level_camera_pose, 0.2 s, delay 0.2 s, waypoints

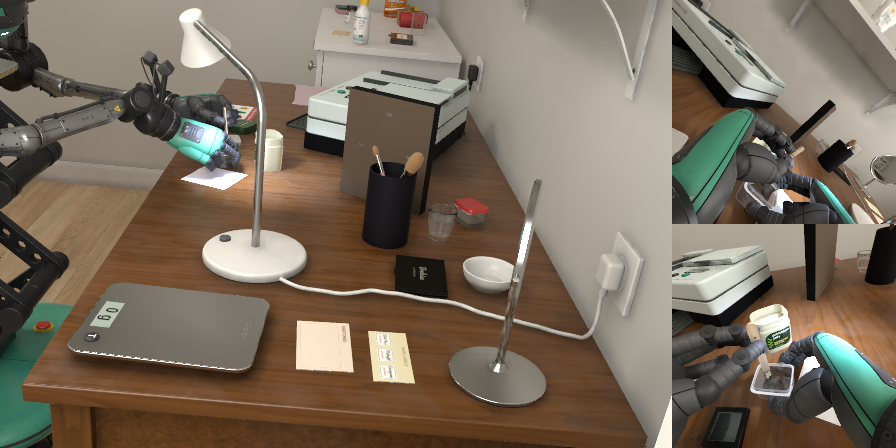R -189 510 1435, 23 70 67, 95 -2 -30, 32, tips 15 21 124, 24 67 125, 7 68 125, -10 43 56, -22 42 51. L -187 437 1455, 53 9 -84, -85 12 -52, 0, tips 14 -42 124, 24 -53 125, 7 -54 125, -11 -43 56, -22 -42 51. Base. Camera 529, 4 41 91, 100 -9 0
R453627609523570567595498470032t500500500i500500500m500500500r500500500l500500500 L453609614553509416415512448000t500500500i500500500m500500500r500500500l500500500 B500500500

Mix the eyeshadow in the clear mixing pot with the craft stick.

R453628609523570567595498470018t501521495i499490497m499490497r500499501 L453609613553504415415509447000t501484493i498509497m499508496r501501500
